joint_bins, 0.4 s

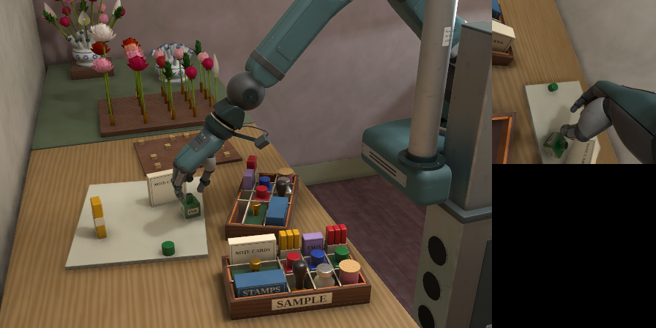R joints -86 33 105 2 -27, 103 600 103, 28 8 -96, -30 95 -1, 18, tips 15 24 124, 15 70 125, 6 44 73. Torso joints 618. Base. Camera -868 775 637, 86 -26 -44, -30 -95 -2

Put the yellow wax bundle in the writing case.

133 169 40 178 146 47 128 128 128 128 128 128 128 128 128 128 128 128 128
